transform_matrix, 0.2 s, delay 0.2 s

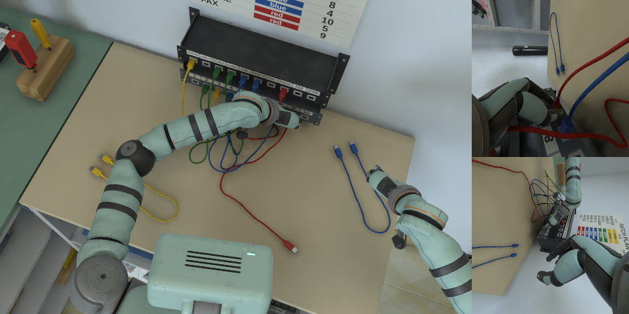R 527 -265 246, 63 -24 -74, 35 94 0, 14, tips 13 21 104, 13 58 105, 5 36 62. L 689 -13 107, 66 -3 -75, 3 100 -1, 2, tips 18 -29 104, 14 -49 105, 6 -38 53. Base. Camera 20 -52 1219, 41 11 -91, 33 -94 3
right matrix: -0.693 0.351 0.630 0.527 0.260 0.936 -0.235 -0.265 -0.672 0.001 -0.740 0.246; gripper: 0.014; thumb: 0.013 0.021 0.104; index: 0.013 0.058 0.105; middle: 0.005 0.036 0.062
left matrix: -0.753 0.025 0.658 0.689 0.010 1.000 -0.027 -0.013 -0.658 -0.014 -0.753 0.107; gripper: 0.002; thumb: 0.018 -0.029 0.104; index: 0.014 -0.049 0.105; middle: 0.006 -0.038 0.053
base: 0.000 0.000 0.000

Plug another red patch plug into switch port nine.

right matrix: -0.693 0.359 0.625 0.529 0.267 0.933 -0.240 -0.264 -0.670 0.000 -0.743 0.244; thumb: 0.012 0.021 0.104
left matrix: -0.753 0.024 0.657 0.687 0.010 1.000 -0.025 -0.015 -0.657 -0.012 -0.753 0.104; gripper: 0.006; thumb: 0.018 -0.025 0.104; index: 0.014 -0.052 0.106; middle: 0.006 -0.038 0.054
